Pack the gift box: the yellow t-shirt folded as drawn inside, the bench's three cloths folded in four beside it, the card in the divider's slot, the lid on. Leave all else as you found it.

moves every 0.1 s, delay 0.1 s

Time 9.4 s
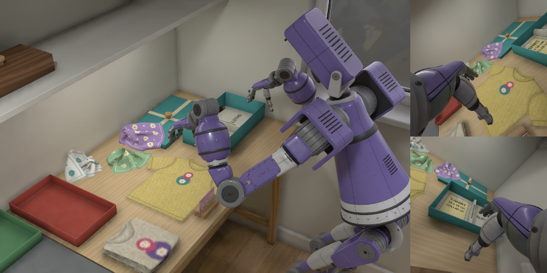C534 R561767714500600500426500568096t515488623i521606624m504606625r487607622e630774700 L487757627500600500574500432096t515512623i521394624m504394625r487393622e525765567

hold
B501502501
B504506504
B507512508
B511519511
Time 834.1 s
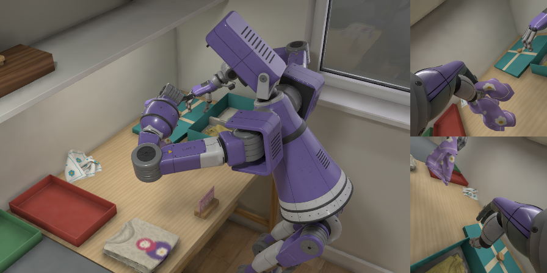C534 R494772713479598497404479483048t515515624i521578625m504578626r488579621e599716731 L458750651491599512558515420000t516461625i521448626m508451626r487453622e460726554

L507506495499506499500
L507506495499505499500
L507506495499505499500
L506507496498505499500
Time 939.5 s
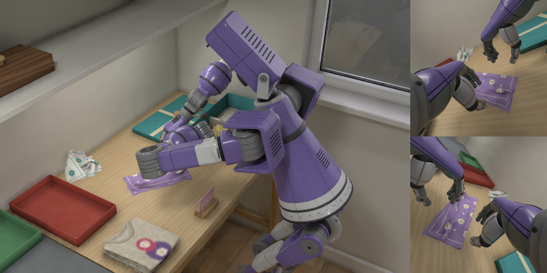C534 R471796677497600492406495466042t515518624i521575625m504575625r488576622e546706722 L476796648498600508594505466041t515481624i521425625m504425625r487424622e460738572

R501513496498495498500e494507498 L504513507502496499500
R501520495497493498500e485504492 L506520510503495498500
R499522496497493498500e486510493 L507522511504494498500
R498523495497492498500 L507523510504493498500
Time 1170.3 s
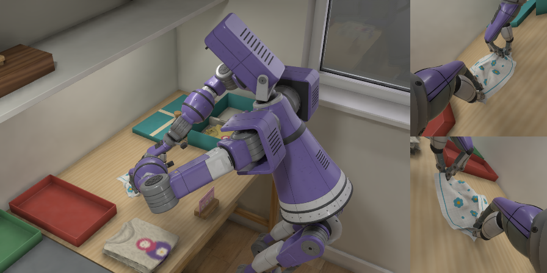C534 R452816663497600499402497480001t514536625i521552626m504552626r488553622e527730710 L442808623498600503558503419000t515463625i522451625m503455625r487453622e470737532

Rt502516495i499492497m501496498
Rt503528489i498485494m501492496
Rt505535483i498480491m501489494
Rt505534483
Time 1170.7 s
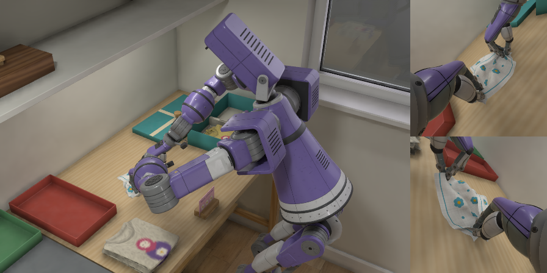C534 R452816663496600499402496480000t514537625i519551626m504552626r488547621e527730710 L442808623498600503558503419000t515463625i522451625m503455625r487453622e469737532

Rt506534483
Ri499480490
R500502500
hold
Re498497498
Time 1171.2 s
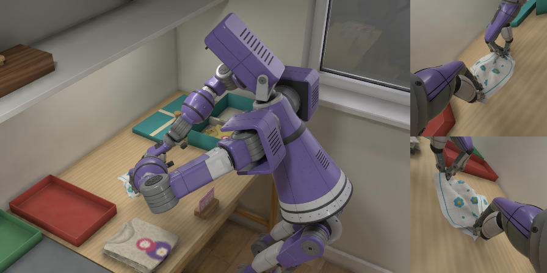C534 R452816663496600499402496480000t515539625i521551626m504551626r488547621e527731710 L442808623498600503558503419000t515463625i522451625m503455625r487453622e469737532

hold
hold
R500502501
hold
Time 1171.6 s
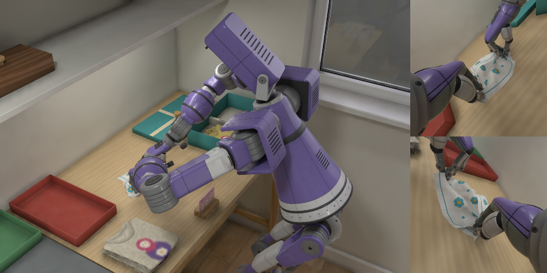C534 R452816663496600499402496480000t515539624i521551626m504551626r488547621e527729709 L442808623498600503558503419000t515463625i522451625m503455625r487453622e470737532

hold
R500502500
hold
R499502500
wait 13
R501494501 L499497500500499500500
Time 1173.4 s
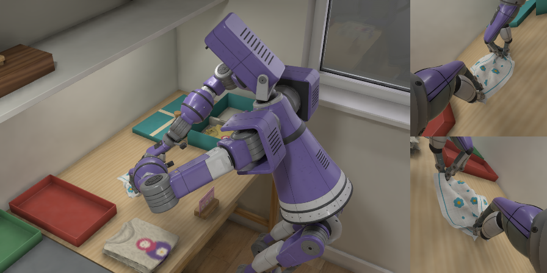C534 R451816663496600499402496480000t515539624i521551626m504551626r488547621e526729709 L442808623498600503558503419000t515463625i522451625m503455625r487453622e470737532

R503486501 L499494499
R505476501501501501500 L499488498500498501500
R507470500501502501500 L500485497500497502500
R508467498501502501500 L499482497500496502500
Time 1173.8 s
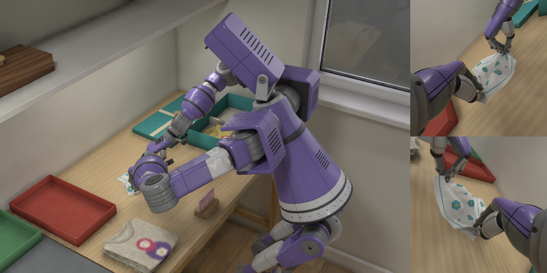C534 R453810663496600500402496481000t515539624i521551626m504551626r488547621e528726711 L442805623497600502560504420000t515463625i522451625m503455625r487453622e470736531

R509465497501503501500e506476506 L498479497
R511467495501507501500 L497477497500501501500
R512468492501511501500 L497474496500506501500
R514469489501514501500 L496471496501509502500
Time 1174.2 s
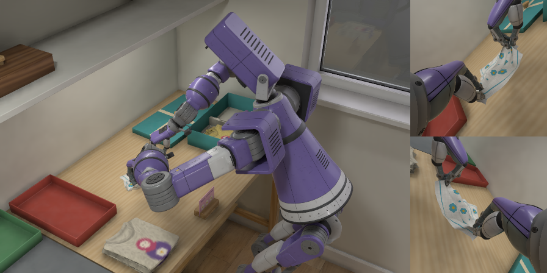C534 R457795661494600502401494488000t515539624i521551626m504551626r488547621e531718714 L441796621495600503561505421000t515463625i522451625m503455625r487453622e471733529

R515469488501515501500 L495469496502510502500
R516470487502516501500e494484494 L494469495501510501500
R517472486502516501500e491483491 L495469496501510501500
R517473485501515502500e489484487 L497470498502510501500
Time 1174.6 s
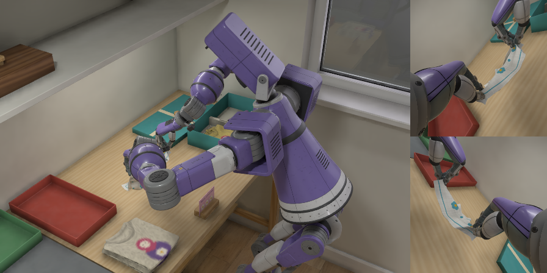C534 R463782657492600505401492510000t515539624i521551626m504551626r488547621e530713713 L439783620493600505549508413000t515463625i522451625m503455625r487453622e472727525

R517473484501515501500e488482485 L499471498502509501500
R517473483502514501500 L500473498502509501500
R517474482502514501500 L502475498502510501500
R518477480502514500500 L503476497502510501500
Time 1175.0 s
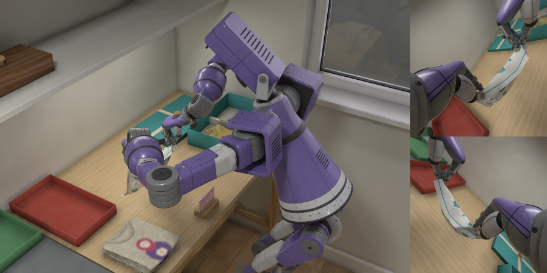C534 R470772651491599508405489528000t515539624i521551626m504551626r488547621e526705708 L438772619492599509538511408000t515463625i522451625m503455625r487453622e474723522

R517476479502514500500 L504476496502510501500
R517477477502513500500e483483469 L505476496502510500500e502497498
R517477477502513501500e485476465 L506477495502509500500e504494495
R517479477502513501500e488472463 L507479495502509500500
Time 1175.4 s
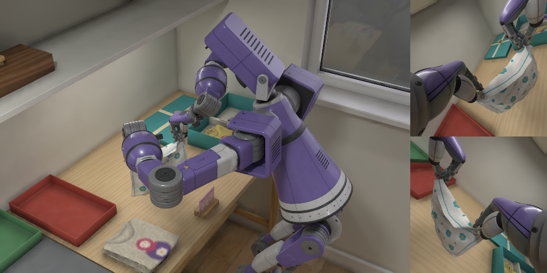C534 R477762643492599512412487546000t515539624i521551626m504551626r488547621e519700697 L440762618492599513524514404000t515463625i522451625m503455625r487453622e476721520

R514481479502511500500e493470465 L506482495501508501500
R511488483501509500500e497473469 L505488496501506500500
R507491488501506500500e501476476 L504491497501504500500
R504495494e502485486 L502495499
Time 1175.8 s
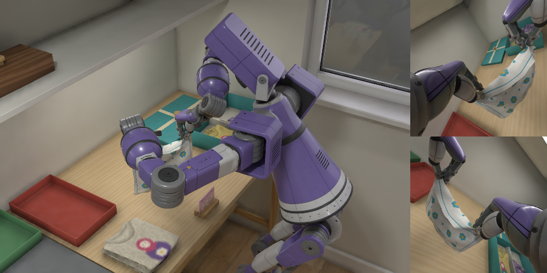C534 R484754634492598516422484561000t515539624i521551626m504551626r488547621e516688683 L443754616493598516512517402000t515463625i522451625m503455625r487453622e477719518

R502498498500501499500 L501498500500501500500
hold
hold
hold
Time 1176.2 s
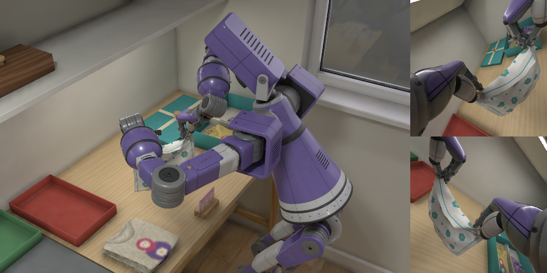C534 R484753633494598516423485562000t515539624i521551626m504551626r488547621e516684680 L443753616493598516511517402000t515463625i522451625m503455625r487453622e478719517

hold
hold
hold
hold
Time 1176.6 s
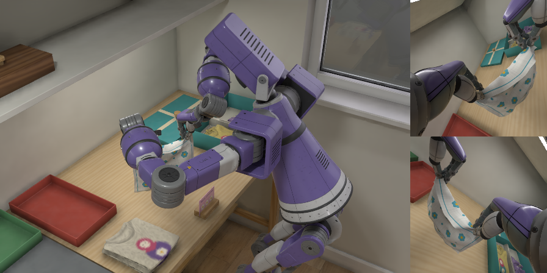C534 R484753633494598516423485562000t515539624i521551626m504551626r488547621e516684680 L443753616493598516511517402000t515463625i522451625m503455625r487453622e478719517

hold
hold
hold
hold
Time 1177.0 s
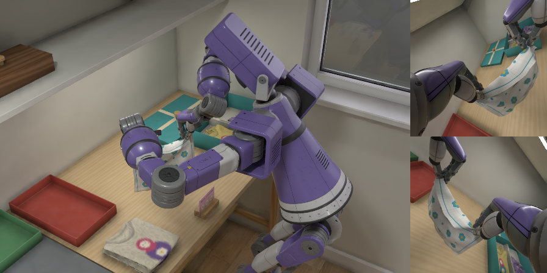C534 R484753633494598516423485562000t515539624i521551626m504551626r488547621e516684680 L443753616493598516511517402000t515463625i522451625m503455625r487453622e477719517

hold
hold
R500506501500501501500 L499506501
R500513502 L498513502500499500500
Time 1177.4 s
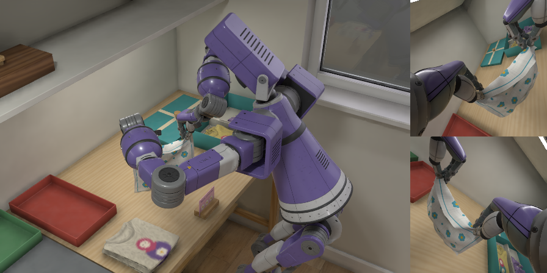C534 R484753633493598516423485562000t515539624i521551626m504551626r488547621e516684680 L443753616493598516511517402000t515463625i522451625m503455625r487453622e478719517

R499520504500501500500e493516503 L497520504
R498524506e492521505 L497524506500499500500
R498526510499501500500e495518507 L495526509499499500500
R496526513 L494526512
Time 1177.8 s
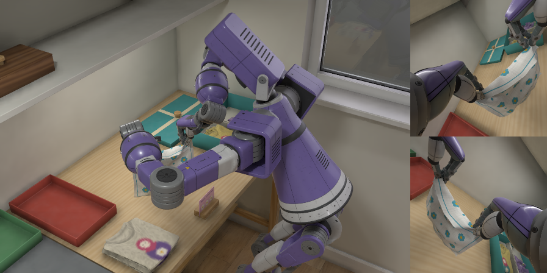C534 R484762635493598516424485563000t515539624i521551626m504551626r488547621e514690681 L442762618493599516512517402000t515463625i522451625m503455625r487453622e477720519

R494525516498500499500 L494525515498500499500
R493524517498500499500 L493524517
R492523519498500499500 L492523519498500499500
R492521520e504518520 L492522519
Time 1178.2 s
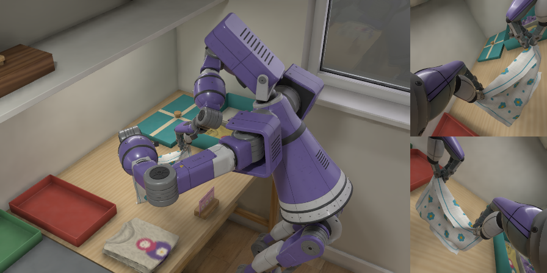C534 R481773642494599514424487564000t515539624i521551626m504551626r488547621e514696686 L439773624495599513513514402000t515463625i522451625m503455625r487453622e472724525

R492521520498500500500e505517519 L492521520499500500500
R492521520498500500500 L492520520499500500500
R491520521 L491519521499500500500
R491519522499500499500 L491520522498500500500e489506525
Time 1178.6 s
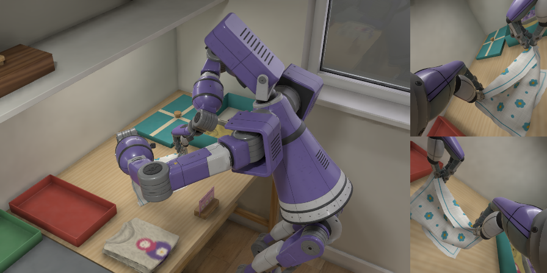C534 R478781650495599511424489564000t515539624i521551626m504551626r488547621e516702693 L436781632495599512513512402000t515463625i522451625m503455625r487453622e467727533

R490518523 L491519523e489505527
R490517523499500500500e511521522 L491517523499500500500
R491518524499500500500 L491517523
R491517523 L490516523
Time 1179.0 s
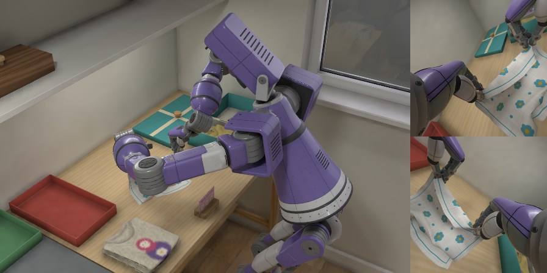C534 R474789659496599510424491564000t515539624i521551626m504551626r488547621e519708700 L432789641496599509513510401000t515463625i522451625m503455625r487453622e463730544

R490516524499500500500 L490516523
R490515523 L490516523499500500500
R490515525 L490515525
R490514524499500500500 L490514525
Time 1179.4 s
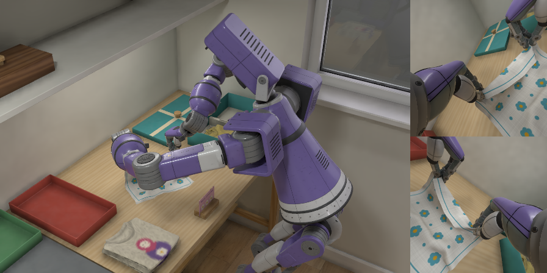C534 R470796669497600509424492564000t515539624i521551626m504551626r488547621e523714706 L428795651497600509513509401000t515463625i522451625m503455625r487453622e460734556

R490514525e509505510 L490514524
R490513525e507504507 L489513525500499500500
R490513525e506505506 L489513525
R490512525 L490512525
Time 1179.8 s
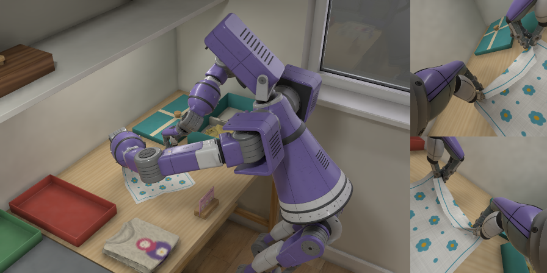C534 R466801679497600508423492564000t515539624i521551626m504551626r488547621e527716710 L423801662497600508513509401000t515463625i522451625m503455625r487453622e460739569

R490511523 L490512523
R491508521 L491509521500500501500
R493507517 L493507516
R495505512 L495504512
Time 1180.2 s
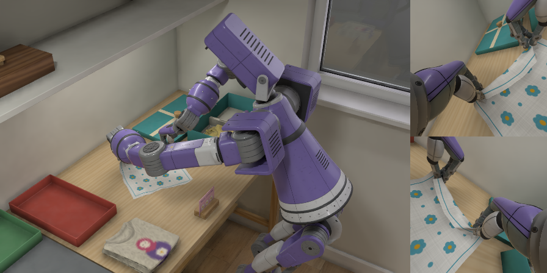C534 R462805688497600508423492564000t515539624i521551626m504551626r488547621e529719712 L420805670497600508513508401000t515463625i522451625m503455625r487453622e462742582

R498503506 L497502506
hold
hold
L500500500
hold
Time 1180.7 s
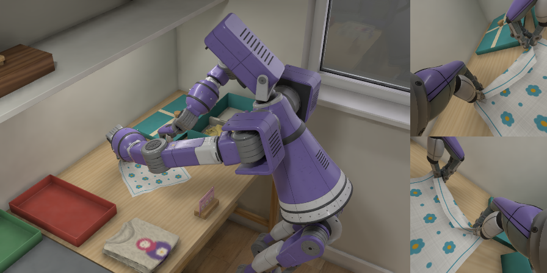C534 R461807691497600508423492564000t515539624i521551626m504551626r488547621e530720713 L418807673497600508513508401000t515463625i522451625m503455625r487453622e463743588

hold
R501495497 L501496497
R502491494 L502492494
R503488491499500500500e499490499 L504488490499500500500
R505487489 L506486488e493487481
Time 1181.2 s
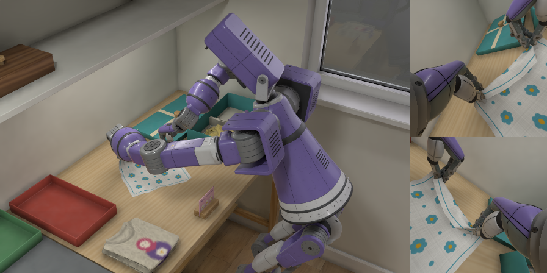C534 R461804689496600508424492564000t515539624i521551626m504551626r488547621e530719713 L419804672496600508513508401000t515463625i522451625m503455625r487453622e463743585

R506487487499499499500 L507486485499499499500
R507489484 L507489483499499499500
R508492483499499499500 L508493481
R508492482 L508492481499499499500
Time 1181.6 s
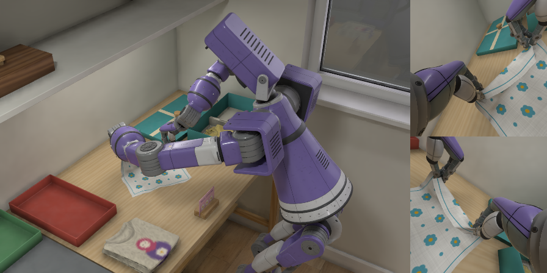C534 R464799683497600507423494563000t515539624i521551626m504551626r488547621e529715713 L422800665497600506515507401000t515463625i522451625m503455625r487453622e460738576

R509494481499499499500 L510494480
R509497480499499499500 L510497480499499499500
R509500481498499499500 L510500480499499499500
R509503481e495501496 L509502480498500499500
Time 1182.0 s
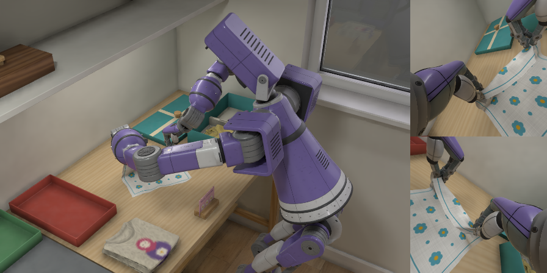C534 R468797675498600505422495562000t515539624i521551626m504551626r488547621e528714711 L426797657498600505516505401000t515463625i522451625m503455625r487453622e459735566

R509505482498499499500e493503493 L510505480498500499500
R509508481e493504494 L510508480498499499500
R508509482498500499500e492507492 L510510481498499499500
R508511484498500499500 L509511483498500499500e502498487
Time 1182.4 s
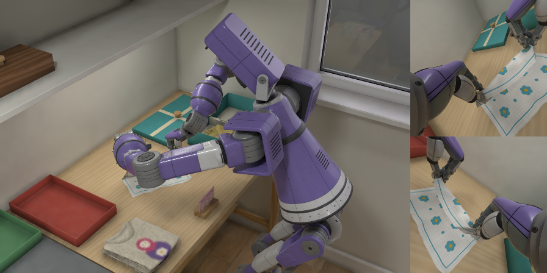C534 R472800668499600503421497562000t515539624i521551626m504551626r488547621e526715709 L430800648498600503517503402000t515463625i522451625m503455625r487453622e460734557

R508511485 L508511485498500499500
R507511487499499500500 L506511487
R505510490 L505510490499500499500
R503508493499500499500 L504508492
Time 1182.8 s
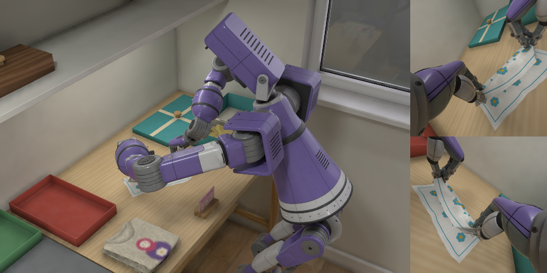C534 R475804662500600501421499561000t515539624i521551626m504551626r488547621e523719706 L433804642499600500518501402000t515463625i522451625m503455625r487453622e461734552

R501504497
L500502499
R500500500
hold
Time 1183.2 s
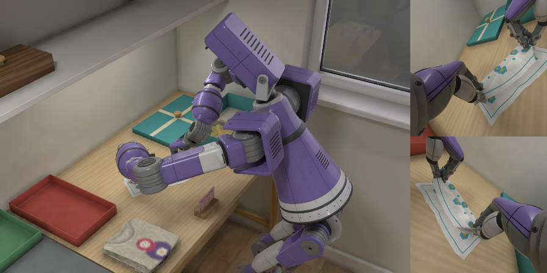C534 R475806660500600500421500561000t515539624i521551626m504551626r488547621e522721705 L434806641500600500517500402000t515463625i522451625m503455625r487453622e461735551

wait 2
R498496504 L498496504
R496492509501500501500 L496491509
R494489514 L494488514501500500500
R492489517 L492488518
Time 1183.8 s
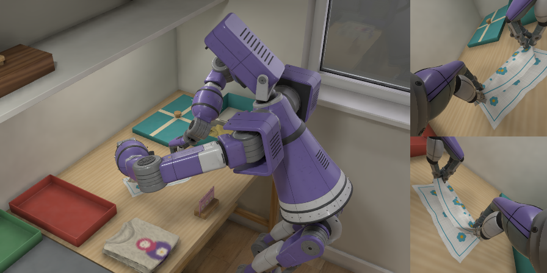C534 R474804663500600501421499561000t515539624i521551626m504551626r488547621e523720706 L433804643500600500517500402000t515463625i522451625m503455625r487453622e461735552

R490490521501500501500e508489508 L490491521501500501500
R490493523502500501500 L489494523502500501500
R489496524 L489497523502500501500
R488498524502501501500 L488497525502500501500
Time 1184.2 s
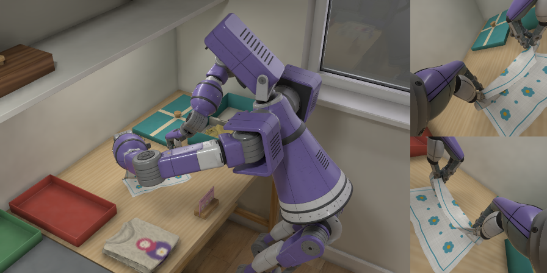C534 R471800670499600502421498561000t515539624i521551626m504551626r488547621e526716710 L429801651500600502517502402000t515463625i522451625m503455625r487453622e460735560

R488499524 L488499525502500501500
R489500524502500501500e506497505 L488501524502501501500
R489504523e504497503 L489504523
R489507523e503502503 L489507523501500501500
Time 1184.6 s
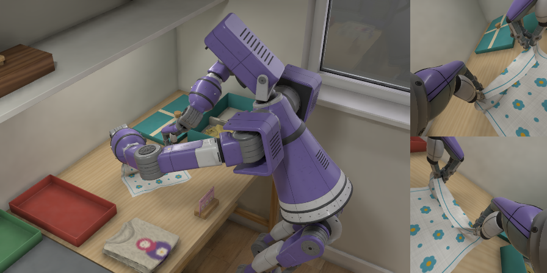C534 R466800680498600504421495562000t515539624i521551626m504551626r488547621e529715713 L424800661499600505517505402000t515463625i522451625m503455625r487453622e459737571

R490511521501501500500 L490511521
R492512518 L491513518501500501500
R493510513501500501500 L493510513
R495509510 L495508509
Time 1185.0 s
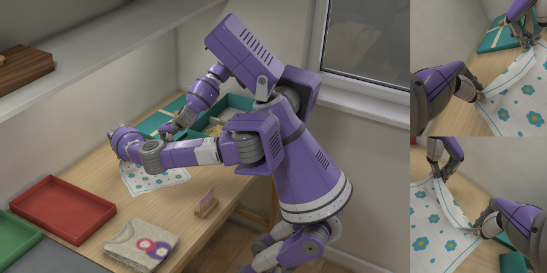C534 R461804690498600506422494562000t515539624i521551626m504551626r488547621e530717714 L419804671498600506516506402000t515463625i522451625m503455625r487453622e461741583

R498505505 L497504505
L499502502500499501500
hold
hold
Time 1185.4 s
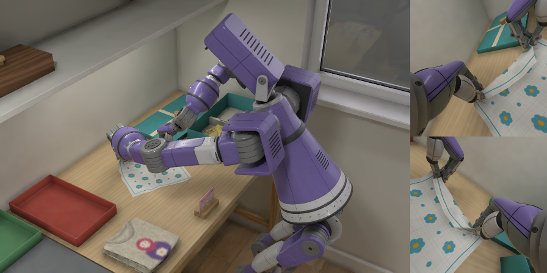C534 R460806692497600506422494562000t515539624i521551626m504551626r488547621e531719714 L418806673497600506517506402000t515463625i522451625m503455625r487453622e463743587

R501501496 L502501496e499496496
R503501492 L504501492e497497490
R505502487 L505501487e496497483
R508503484499499499500 L507504483499500499500
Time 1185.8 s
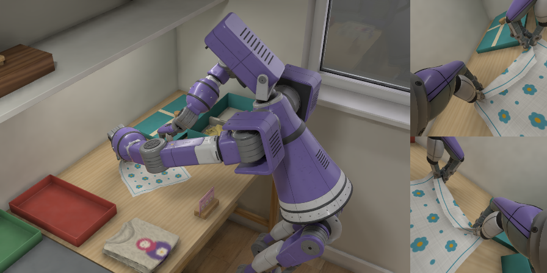C534 R461806690497600506422494562000t515539624i521551626m504551626r488547621e530718713 L419806671497600506517507402000t515463625i522451625m503455625r487453622e462741585

R507501484 L508501482499500499500
R508501483498500499500 L509501482499500499500
R509500482498500499500 L509500481498500499500
R509500481498500499500 L508500482498500499500
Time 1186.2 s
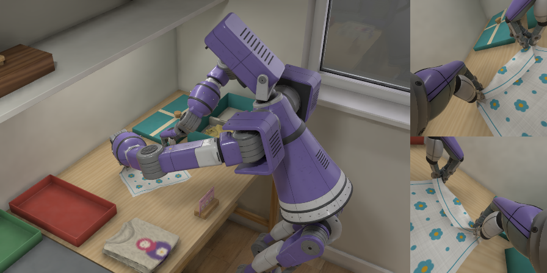C534 R464807684498600505421495561000t515539624i521551626m504551626r488547621e529720712 L422807664498600505517505402000t515463625i522451625m503455625r487453622e461741576

R509500482498500499500 L508499482498500499500
R508500482e495498496 L509499482498500499500
R509500482499500499500 L509500481
R509500481499500499500 L509501481499500499500
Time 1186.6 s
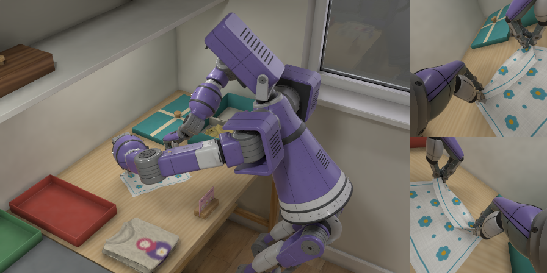C534 R468807675499600502421498561000t515539624i521551626m504551626r488547621e528720711 L427807655499600502517502402000t515463625i522451625m503455625r487453622e460739567

R509501481 L509501481
R508502482 L509502482499500499500e501494482
R508502483499500499500 L508502483
R507502484 L507501485
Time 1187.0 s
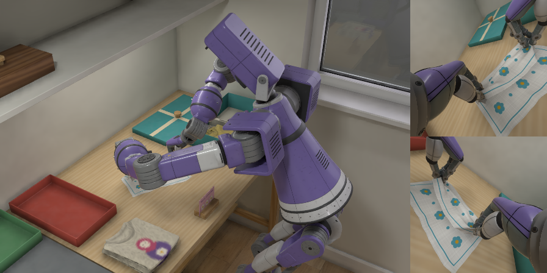C534 R472807667500600501421499561000t515539624i521551626m504551626r488547621e525721708 L430807648499600501518501402000t515462625i522451625m503455625r487453622e460737559

R506502488 L506502488499500499500
R504501492 L504502491
R502501495
hold
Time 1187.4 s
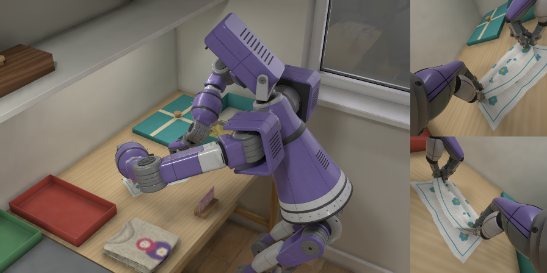C534 R474808663500600500421500561000t515539624i521551626m504551626r488547621e523723706 L432808643500600500518500402000t515462625i522451625m503455625r487453622e461736554

L500500500
R500500501
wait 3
R500500501
hold
hold
